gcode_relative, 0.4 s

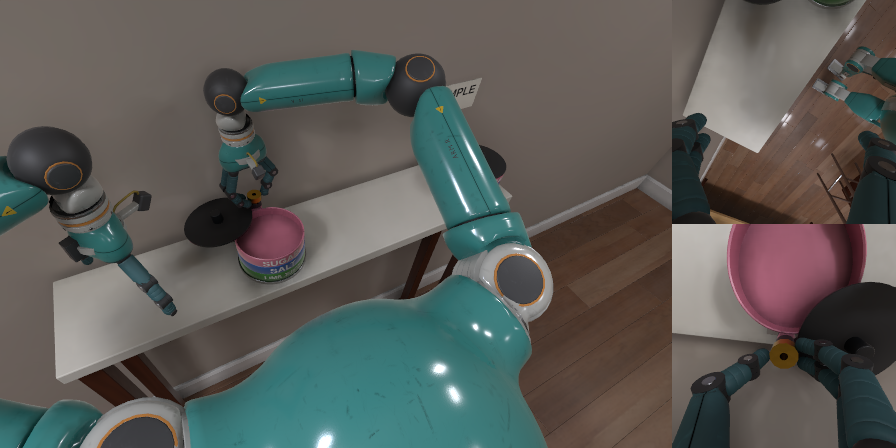R 521 -20 109, 1 -7 -100, -13 99 -7, 28, tips 0 -24 146, 12 21 146, -12 22 146. L 374 227 150, -1 1 -100, -87 -50 0, 126, tips 0 88 137, 12 -87 138, -12 -87 138. Base. Camera -36 116 651, 56 -35 -75, -47 -88 6

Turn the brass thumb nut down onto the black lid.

T1 G91 G1 X-1.7 Y1.3 Z-0.2 A-0.1 B-0.4 C50.8 S29.2
